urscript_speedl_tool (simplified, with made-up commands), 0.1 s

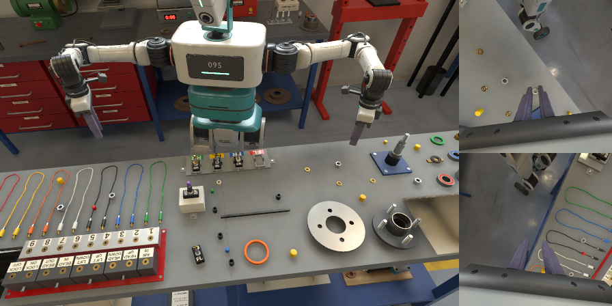R -497 655 737, 0 100 0, 33 0 -94, 34. L 449 730 741, 1 100 0, 41 0 91, 15. Base. Camera 797, -2 73 68, 100 3 0

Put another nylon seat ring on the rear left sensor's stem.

right: speedl(in_tool([0.000, 0.000, 0.000, 0.00, 0.00, 0.00]), a=5)
right: rq_move(187)
left: speedl(in_tool([0.170, -0.171, -0.029, 0.00, 0.00, 0.00]), a=5)
left: rq_move(255)
set_base([0.000, 0.000, 0.00])
